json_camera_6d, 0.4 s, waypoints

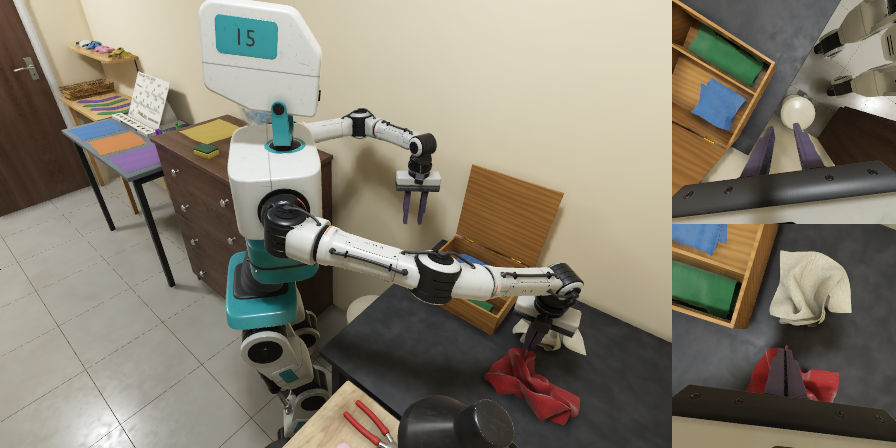R 498 309 976, 8 73 68, 84 31 -44, 2. L 249 -15 1235, 0 82 58, -100 -3 4, 35. Base. Camera 883, 0 -82 -58
{"right": {"position": [0.498, 0.309, 0.976], "rotation": [0.533, -0.607, 0.589, 0.842, 0.313, -0.440], "gripper": 0.002}, "left": {"position": [0.249, -0.015, 1.235], "rotation": [-0.047, 0.578, -0.815, -0.999, -0.026, 0.040], "gripper": 0.035}, "base": [0.000, 0.000, 0.000]}

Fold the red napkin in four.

{"right": {"position": [0.491, 0.298, 0.970], "rotation": [0.481, -0.616, 0.624, 0.873, 0.275, -0.402], "gripper": 0.000}, "left": {"position": [0.249, -0.014, 1.235], "rotation": [-0.047, 0.578, -0.815, -0.999, -0.026, 0.040], "gripper": 0.035}, "base": [0.000, 0.000, 0.000]}
